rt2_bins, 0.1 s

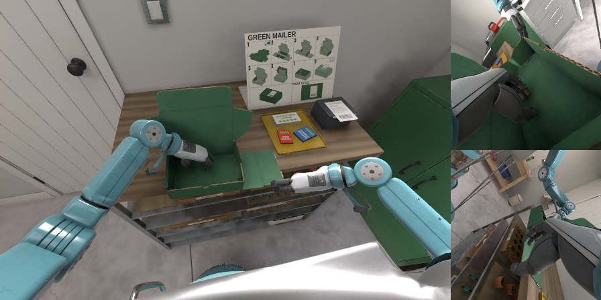R 336 -254 21, 39 18 -90, 6 97 22, 58, tips 16 10 124, 21 83 125, 4 83 125. L 467 10 18, 11 -2 -99, 6 100 -1, 30, tips 15 -23 124, 21 -68 125, 4 -69 126. Base. Camera 122 -14 547, 60 -12 -79, -20 -98 0

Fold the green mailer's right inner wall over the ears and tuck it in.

0 128 126 122 115 116 135 101 128 128 128 128 128 128 128 128 128 128 128 128 128 128 128 176 128 128 128 128 127 129 128 128 128 128 128 128
